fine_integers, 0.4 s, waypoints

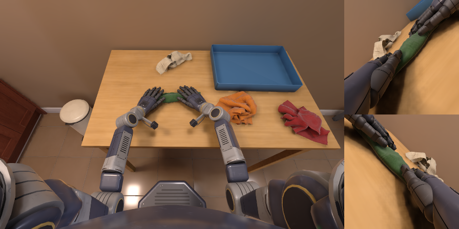R 556 -86 824, 32 20 -92, 78 49 38, 29, tips 56 104 74, 27 142 99, 5 153 102, -17 145 97, -40 123 85. L 543 93 827, 35 -16 -93, -85 37 -38, 30, tips 55 -104 74, 27 -144 96, 4 -153 102, -18 -145 97, -40 -123 85. Base. Head 0 60. Camera 99 0 1522, 50 0 -87, 0 -100 0
55629,-8608,82360,14073,25474,5032,2879,5610,10358,7423,2684,14179,9899,455,15295,10210,-1749,14481,9733,-4020,12273,8514,54315,9310,82702,-15765,24245,-4798,2954,5545,-10419,7396,2700,-14438,9621,407,-15309,10212,-1761,-14450,9700,-3967,-12253,8546,0,0,0,0,10449

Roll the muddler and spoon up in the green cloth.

56176,-8636,82267,14090,25484,4961,2873,5540,10372,7489,2698,14127,9855,456,15235,10274,-1752,14483,9729,-4030,12274,8511,54893,9343,82651,-15801,24284,-4739,2818,5544,-10435,7417,2702,-14440,9516,434,-15290,10259,-1751,-14445,9762,-3944,-12191,8618,23,11,1,-105,10402
